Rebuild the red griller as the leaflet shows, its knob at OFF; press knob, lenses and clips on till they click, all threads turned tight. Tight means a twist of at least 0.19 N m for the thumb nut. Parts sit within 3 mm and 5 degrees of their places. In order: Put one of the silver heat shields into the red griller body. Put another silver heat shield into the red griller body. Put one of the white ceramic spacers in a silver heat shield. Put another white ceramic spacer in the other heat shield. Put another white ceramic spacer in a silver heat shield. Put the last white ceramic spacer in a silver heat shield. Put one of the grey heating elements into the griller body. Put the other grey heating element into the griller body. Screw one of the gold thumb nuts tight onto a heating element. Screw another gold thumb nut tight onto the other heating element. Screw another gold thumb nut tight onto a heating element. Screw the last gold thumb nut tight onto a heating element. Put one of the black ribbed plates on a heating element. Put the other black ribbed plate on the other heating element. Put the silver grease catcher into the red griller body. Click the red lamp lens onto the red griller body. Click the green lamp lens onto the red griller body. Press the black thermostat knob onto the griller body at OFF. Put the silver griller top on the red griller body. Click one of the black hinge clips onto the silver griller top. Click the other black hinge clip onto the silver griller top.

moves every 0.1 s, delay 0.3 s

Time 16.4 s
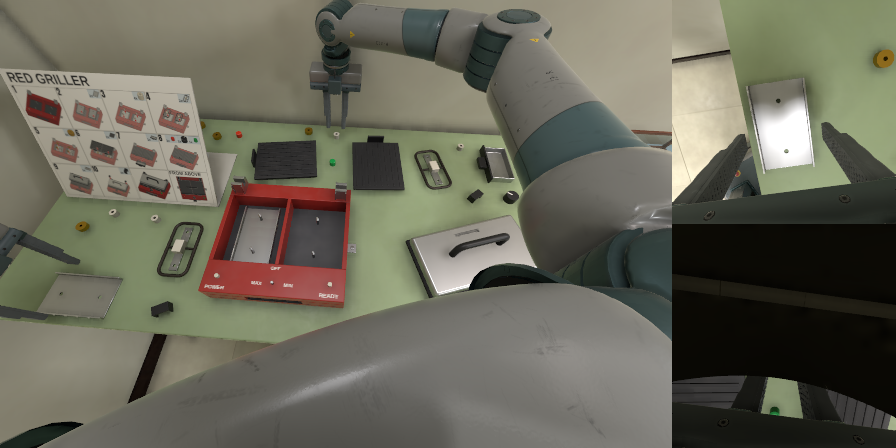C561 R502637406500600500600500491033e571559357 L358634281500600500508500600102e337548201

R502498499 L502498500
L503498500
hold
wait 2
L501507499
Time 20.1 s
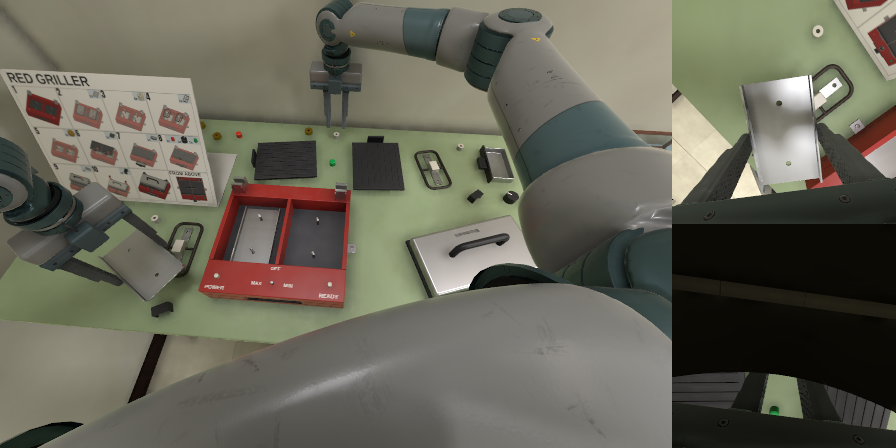C561 R502636406500600500600500491033e571558357 L406624293499600500561500579089e340540242

L566498516500522500500
L566498515500523500500
L566499515501523499500
L565499515501522499500e555499554
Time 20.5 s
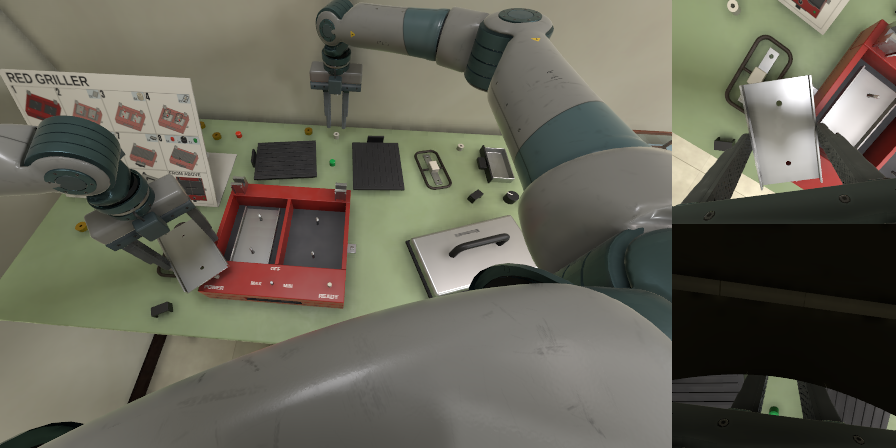C561 R502636406500600500600500491033e571558357 L430623299500600500581501559089e353538270

L564499515501522499500e558499549
L564498515500522499500e560499544
L564500515500522499500
L560502514500520499500
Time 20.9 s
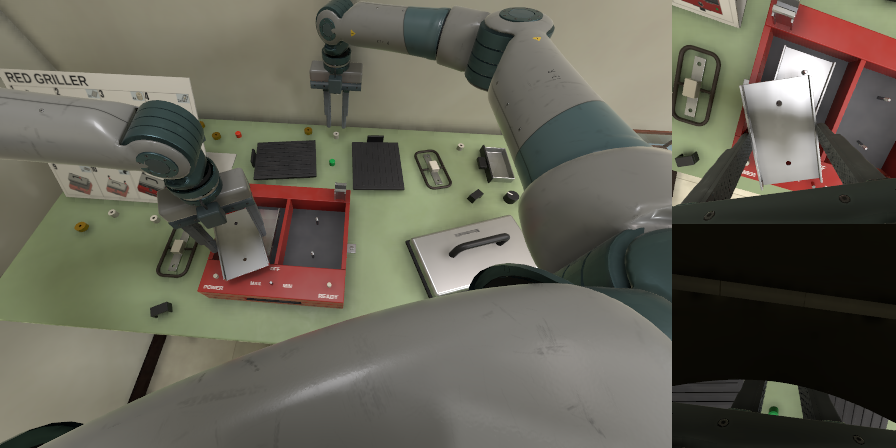C561 R502636406500600500600500491033e571558357 L453623305499600500594501534089e372538293

L554506512501518500500
L542513509501514499500
L529520506501510499500
L514522503501506499500
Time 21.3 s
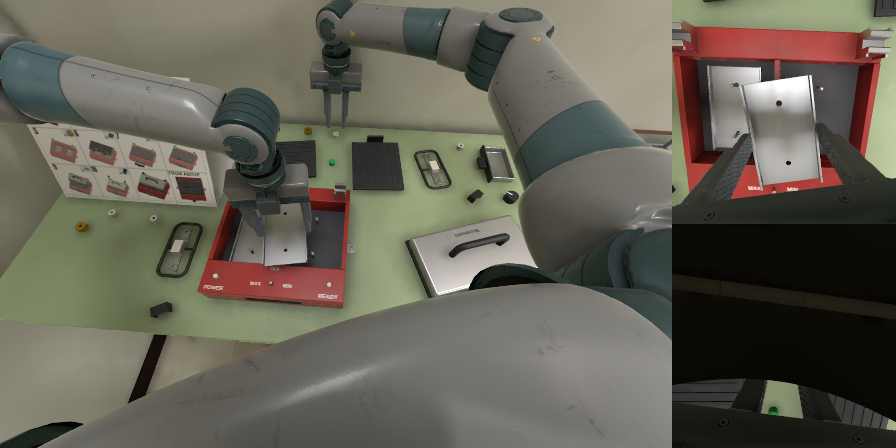C562 R502636406500600500600500491033e571558356 L476624310499600499600501507089e394538308

L504519501
L500511499
L500504499500500500500
hold
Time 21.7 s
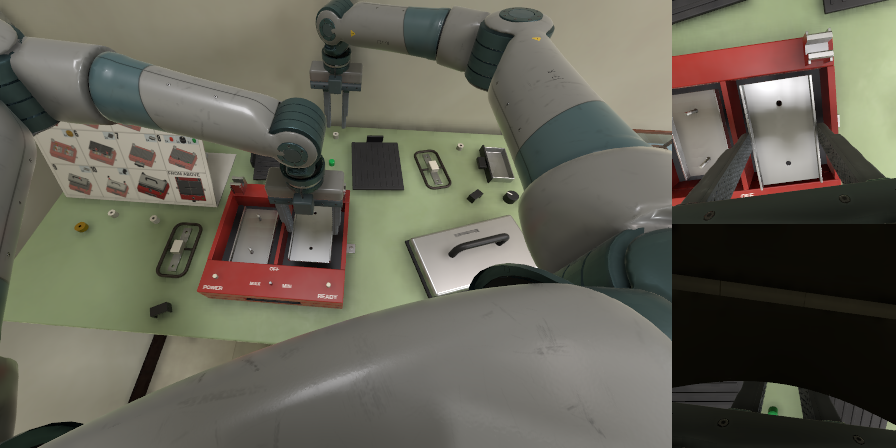C562 R501636406500600500600500491033e570558356 L488630313500600500600500492089e406543314

hold
hold
hold
hold
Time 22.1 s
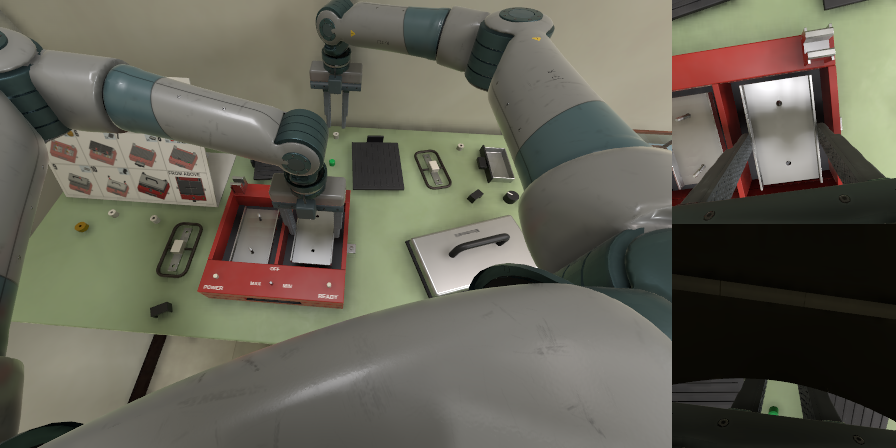C561 R502636406500600500600500491033e571558357 L489633314500600500600500492089e407545314

L498499498
L497499498
L497499498
hold
hold
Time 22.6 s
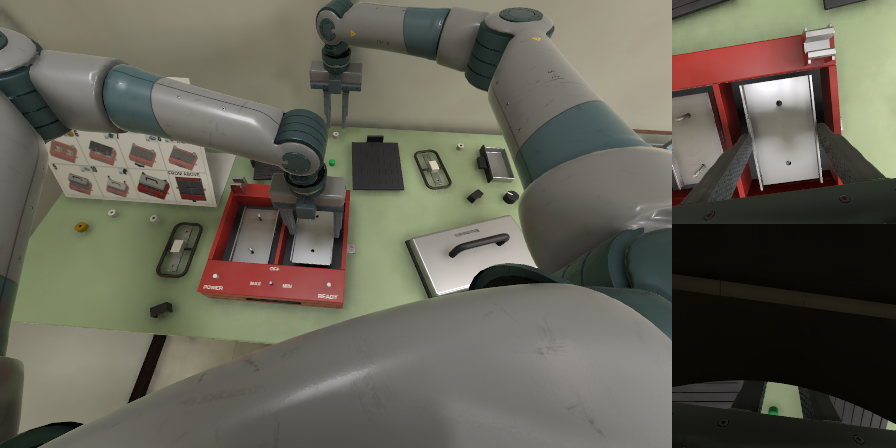C561 R502636406500600500600500491033e571558356 L489633314500600500600500492089e407545314

hold
L500499498
L500500498
L500502497
L500504497499500500500
L500505498
L499505499
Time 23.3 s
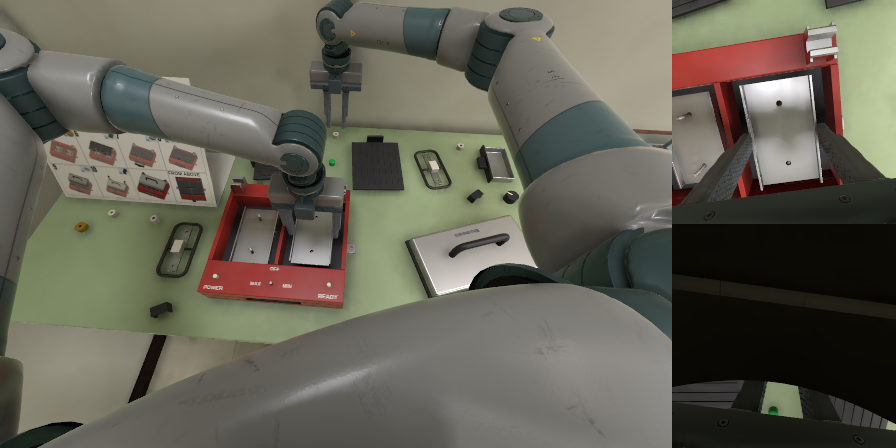C561 R502636406500600500600500491033e571558356 L488634313500600500600500492089e406546314

L499505499
L499505499
L500505499
L500505499
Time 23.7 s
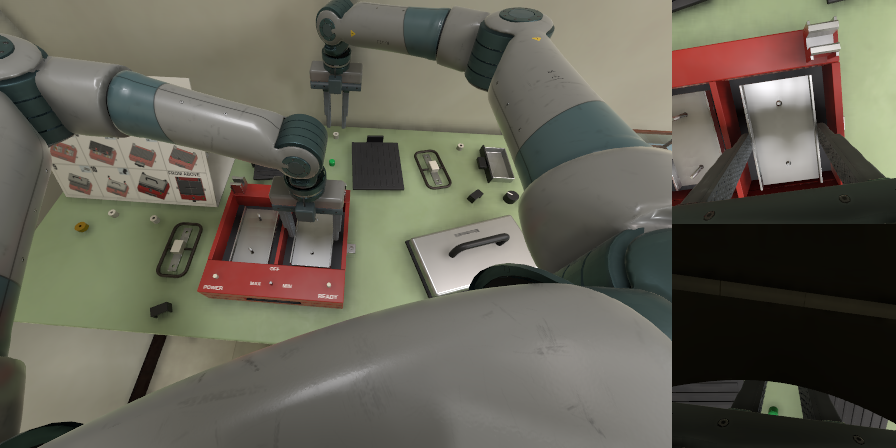C561 R502636406500600500600500491033e571558356 L488636313500600499600500492089e407547314

L500505499
L499505498
L499505498
L499505498
